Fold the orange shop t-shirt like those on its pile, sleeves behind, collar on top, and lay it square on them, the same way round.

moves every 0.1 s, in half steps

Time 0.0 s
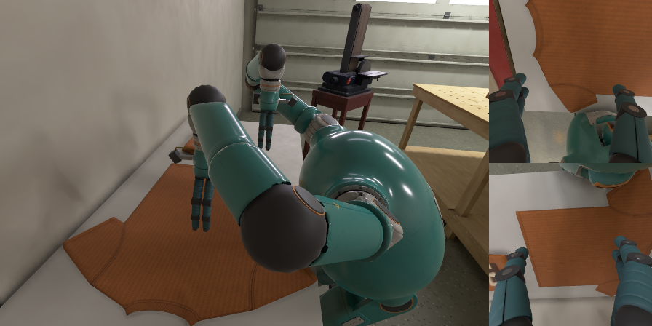C529 R526582443500600501487501401126t500425646i512574647m488574647e519552511 L489594371500600500513500599126t500575645i512426647m488426647e518549303

hold
E490500
E465500
E431500
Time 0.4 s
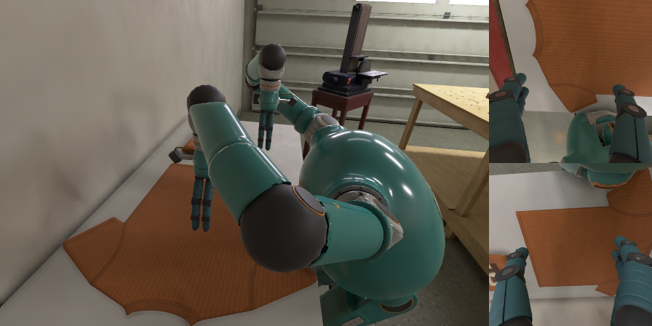C529 R526582443500600501487501401126t500425646i512574647m488574647e519552511 L489594371500600500513500599126t500575645i512426647m488426647e518549303

E401500
E384500
E386500
E406500
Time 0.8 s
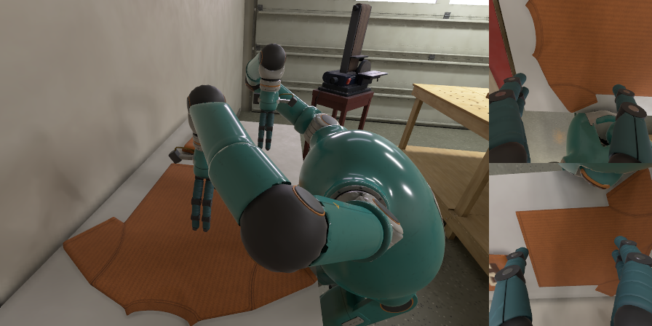C529 R526582443500600501487501401126t500425646i512574647m488574647e519552511 L489594371500600500513500599126t500575645i512426647m488426647e518549303

E440500
hold
hold
hold
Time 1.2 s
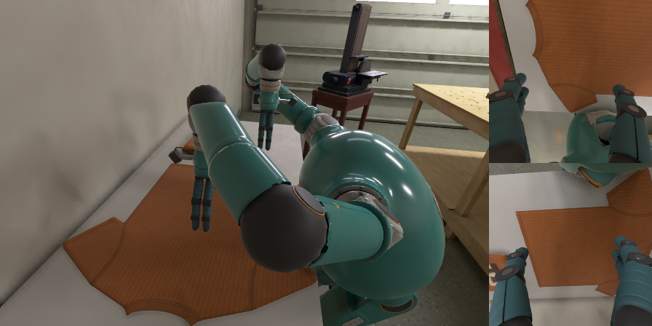C529 R526582443500600501487501401126t500425646i512574647m488574647e519552511 L489594371500600500513500599126t500575645i512426647m488426647e518549303

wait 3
E501500
E516500
E544500
E578500
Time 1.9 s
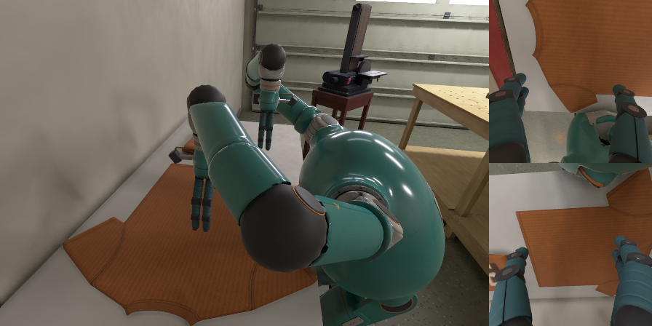C529 R526582443500600501487501401126t500425646i512574647m488574647e519552511 L489594371500600500513500599126t500575645i512426647m488426647e518549303

E604500
E616500
E609500
E585500
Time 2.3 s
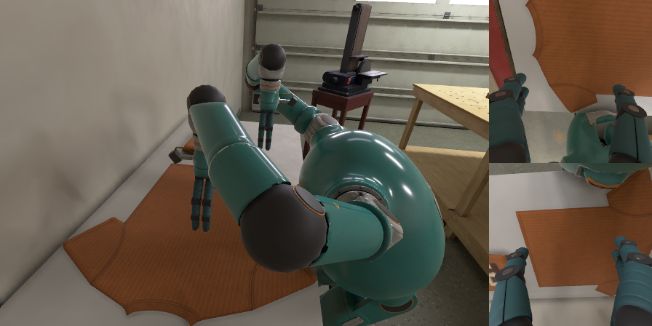C529 R526582443500600501487501401126t500425646i512574647m488574647e519552511 L489594371500600500513500599126t500575645i512426647m488426647e518549303

hold
hold
hold
hold
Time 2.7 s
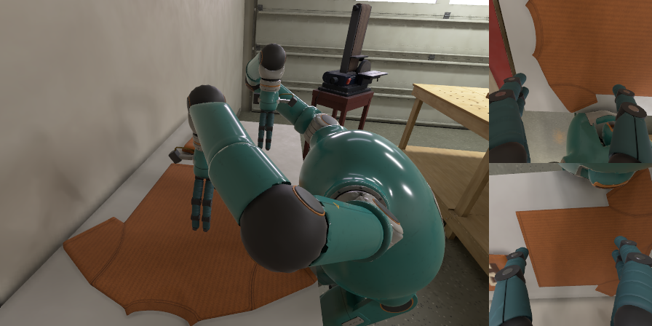C529 R526582443500600501487501401126t500425646i512574647m488574647e519552511 L489594371500600500513500599126t500575645i512426647m488426647e518549303

hold
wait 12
L500500498
L497498494500498502500
L493498491500494502500
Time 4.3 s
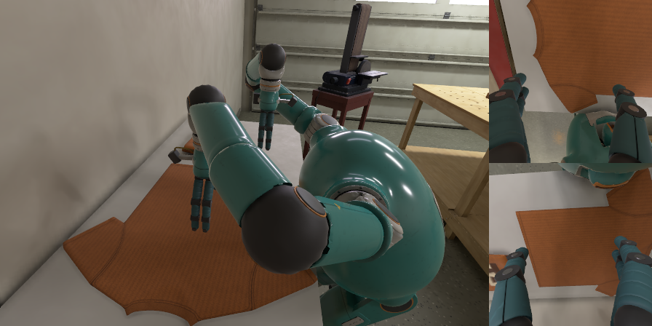C529 R526582443500600501487501401126t500425646i512574647m488574647e519552511 L489594371499600500513500599126t500575645i512426647m488426647e518549303

L490496485501490504500
L489494479501488504500e516494488
L486492474501486506500e522492483
L484492470503486506500e522496481
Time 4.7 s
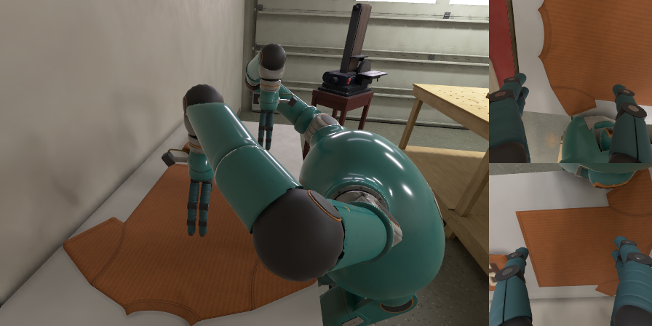C529 R526581443500600501487501401126t500425646i512574647m488574647e519552511 L486593365496600501503499600126t500575645i512426647m488426647e521548300

L481492466503482508500e523500477
L480492462503480508500e525502476
L480492456505478507500e529504474
L479494450507476507500e532508469
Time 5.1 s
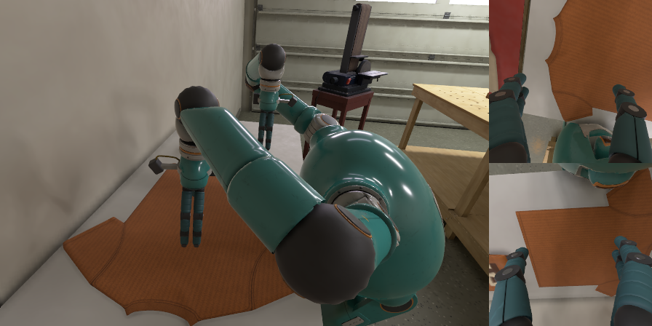C529 R526582443500600501487501401126t500425646i512574647m488574647e519552511 L481591357490599504487495599126t500575645i512426647m488426647e527549295

L479494449509474507500e532512467
L478496447509474507500e530516467
L478500445511472507500e529522466
L478506445513472506500e529528466
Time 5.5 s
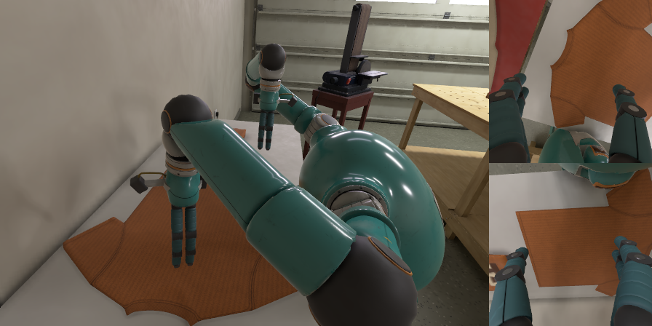C529 R526582443500600501487501401126t500425646i512574647m488574647e519552511 L477591347485598508470487595126t500575645i512426647m488426647e534552287

L478510445515474506500e527534466
L479514449515474504500e523538466
L479520452517476504500
L478526459517480504500
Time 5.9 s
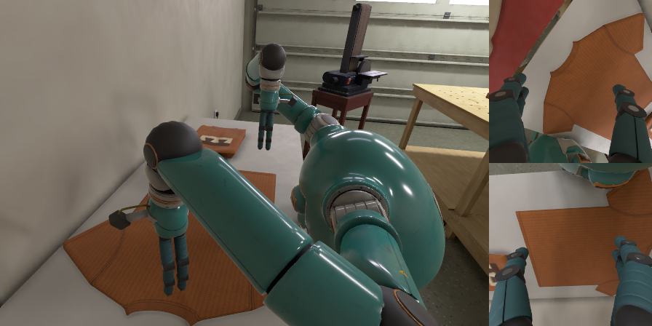C529 R526582443500600501487501401126t500425646i512574647m488574647e519552511 L472594334478596518452473583126t500575645i512426647m488426647e539561280

L475530463514484502500e507548477
L472532472514486502500e497552482
L467536480514490502500e490556485
L466540487512494502500e483550492
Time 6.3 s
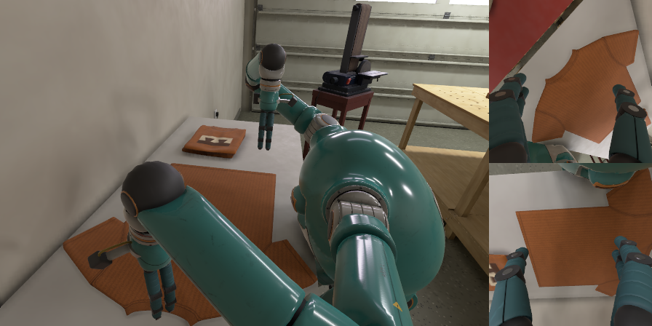C529 R526582443500600501487501401126t500425646i512574647m488574647e519552511 L465602329475593526445464575126t500575645i512426647m488426647e539572276

L465540495508498503500e479546497
L462542505507502503500e472546502
L460542516507506503500e465546507
L461540524504508501500e459542512
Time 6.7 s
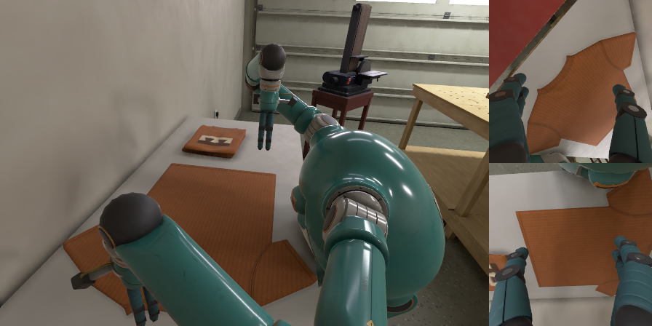C529 R526582443500600501487501401126t500425646i512574647m488574647e519552511 L458609330474591532447459574126t500575645i512426647m488426647e533582276

L462538534502510502500e456532516
L462536544501512504500e454530521
L463534552499514504500e451526525
L464530558497516505500e450518529
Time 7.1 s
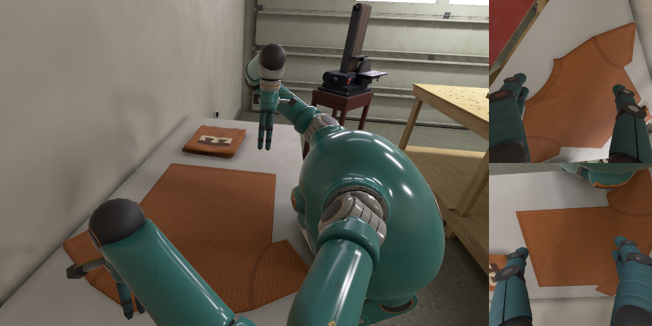C529 R526581443500600501487501401126t500425646i512574647m488574647e519552511 L448618341476591534456458579126t500575645i512426647m488426647e523589281

L465526564495518505500e445510536
L469522567493518505500e447506538
L471516569491518507500e449498540
L473512568489520508500e451492541
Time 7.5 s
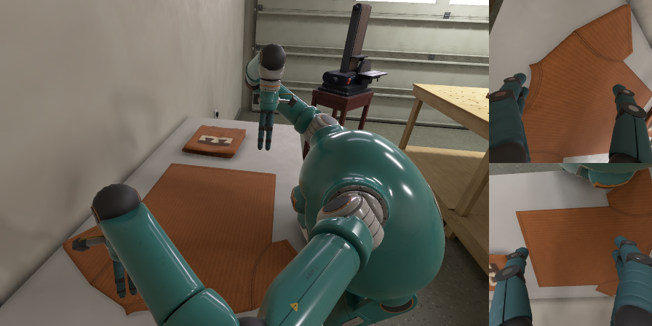C529 R526582443500600501487501401126t500425646i512574647m488574647e519552511 L442622354477592533468461586126t500575645i512426647m488426647e511591289

L475508568487520510500e454486543
L479504564487518510500e461482540
L480502561487518510500e460478544
L482498557485518510500e464476544
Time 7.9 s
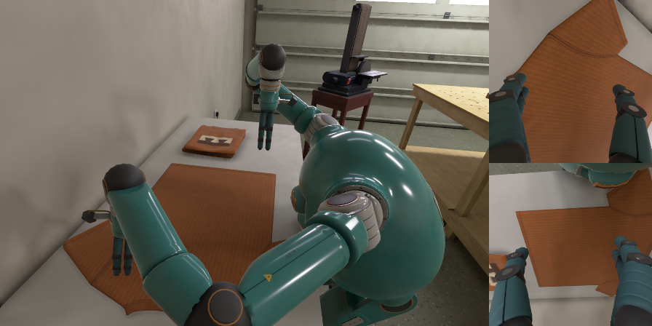C529 R526582443500600501487501401126t500425646i512574647m488574647e519552511 L437624370474593526485470594126t500575645i512426647m488426647e501587299

L484494555484518512500e468472543
L485490549484516512500e473468540
L486492544484514512500e477472538
L487488538486514512500e481472535
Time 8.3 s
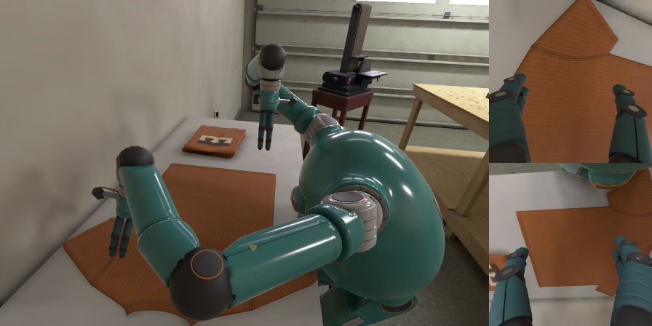C529 R526582443500600501487501401126t500425646i512574647m488574647e519552511 L433622380468593518499481598126t500575645i512426647m488426647e494580308

L488488532486512512500e484470533
L490486528486510512500e486468532
L492488525487510510500e488470528
L491488521489510510500e493474525
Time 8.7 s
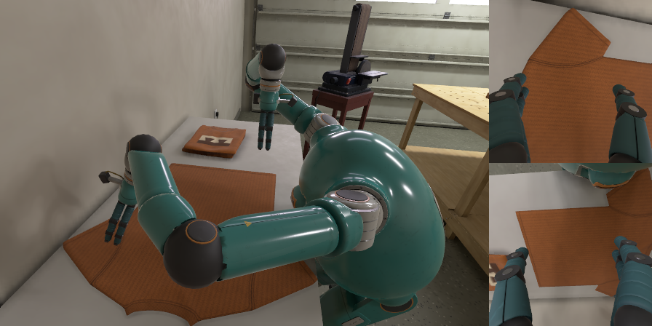C529 R526582443500600501487501401126t500425646i512574647m488574647e519552511 L431619385463592512508491599126t500575645i512426647m488426647e491574315

L492490515489508508500e495478521
L492486513491504507500e495478521
L495492511493504505500e496488515
L497494507495504505500e497490510
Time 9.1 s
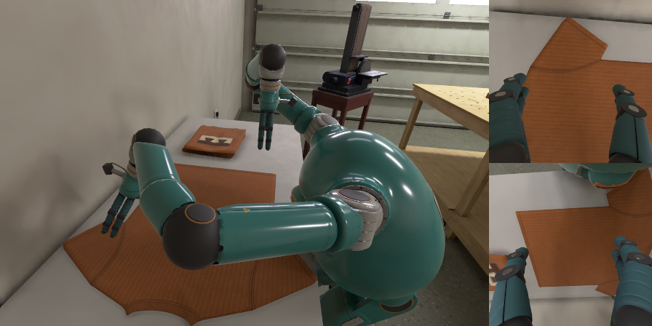C529 R526582443500600501487501401126t500425646i512574647m488574647e519552511 L429617388458591506513499599126t500575645i512426647m488426647e490570319

L496496503
L498498502498500502500
hold
hold
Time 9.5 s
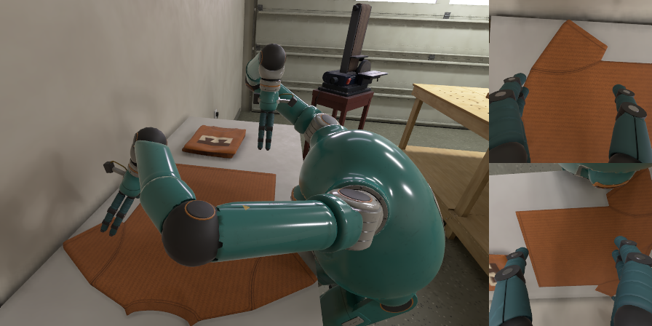C529 R526582443500600501487501401126t500425646i512574647m488574647e519552511 L429617389457590506513500599126t500575645i512426647m488426647e490569320

hold
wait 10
R494500499498506500500
R483500496496520499500
R471500496493534497500
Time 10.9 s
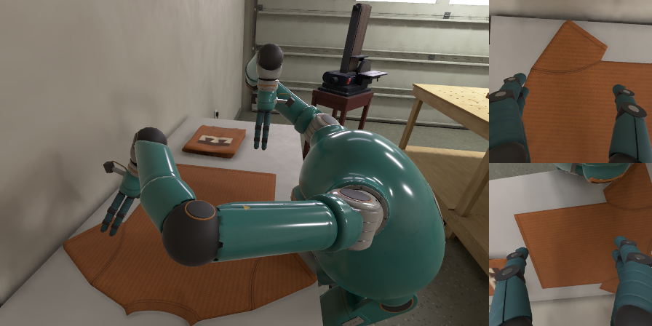C529 R523582442501600499477499403126t500425646i512574647m488574647e519552512 L429617389457590506513500599126t500575645i512426647m488426647e490569320

R457500496492546497500
R443502498490560497500
R430504504489572495500
R417508512489584493500
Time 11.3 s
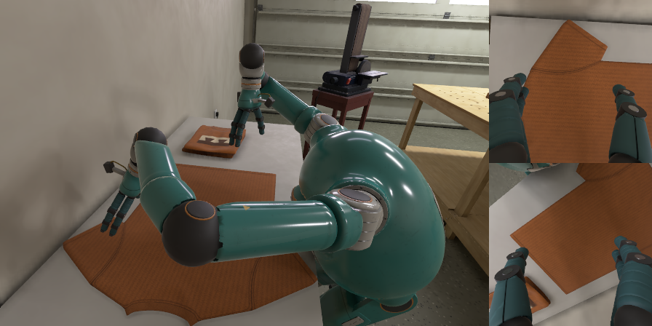C529 R513582442502600492441494420126t500425646i512574647m488574647e520554515 L429617389457590506513500599126t500575645i512426647m488426647e490569320

R404512522487594494500
R396518533487602494500
R390524548489608493500
R386530563491612493500
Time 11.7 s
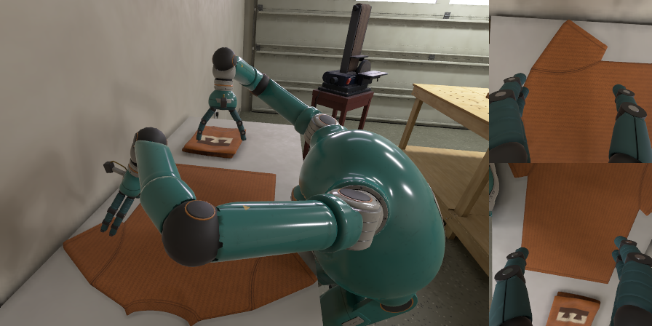C529 R487587450496598483400495495126t500425646i512574647m488574647e522558520 L429617389457590506513500599126t500575645i512426647m488426647e490569320

R390536578493612493500
R396542596493612495500e520514525
R406544606495608497500e522512525
R417544615497604496500e517516522
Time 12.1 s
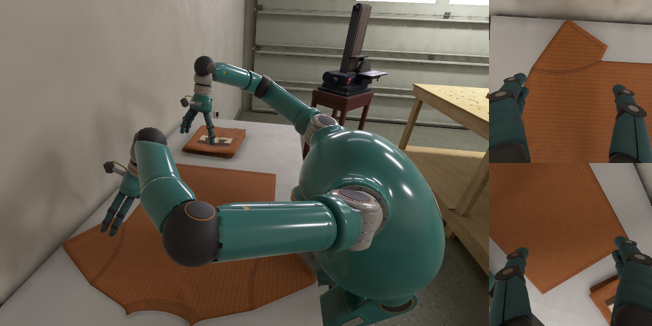C529 R467595468488598484422501563126t500425646i512574647m488574647e526562525 L429617389457590506513500599126t500575645i512426647m488426647e490569320

R430546619500600498500e517512520
R444544617500590500500
R459540609502578502500
R470534599502568502500 L500500500
